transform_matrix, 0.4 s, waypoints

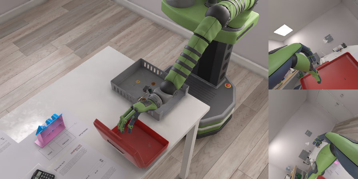R 653 -122 582, 75 66 -7, 66 -75 1, 118, tips 15 -28 141, 23 110 144, 6 110 144. L 996 254 238, 74 -4 -67, -67 4 -74, 56, tips 15 -5 146, 23 -76 144, 6 -76 144. Camera 1570 832 1345, -50 -46 -73, -67 74 -1
right matrix: 0.041 0.663 0.748 0.653 0.055 -0.749 0.661 -0.122 0.998 0.014 -0.067 0.582; gripper: 0.118; thumb: 0.015 -0.028 0.141; index: 0.023 0.110 0.144; middle: 0.006 0.110 0.144
left matrix: -0.058 -0.668 0.741 0.996 -0.998 0.041 -0.042 0.254 -0.003 -0.743 -0.670 0.238; gripper: 0.056; thumb: 0.015 -0.005 0.146; index: 0.023 -0.076 0.144; middle: 0.006 -0.076 0.144

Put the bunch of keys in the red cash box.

right matrix: 0.040 0.663 0.748 0.653 0.055 -0.748 0.661 -0.122 0.998 0.015 -0.066 0.582
left matrix: -0.202 -0.696 0.689 0.953 -0.977 0.186 -0.099 0.230 -0.059 -0.694 -0.718 0.228; gripper: 0.047; thumb: 0.015 -0.008 0.146; index: 0.023 -0.071 0.144; middle: 0.006 -0.071 0.144
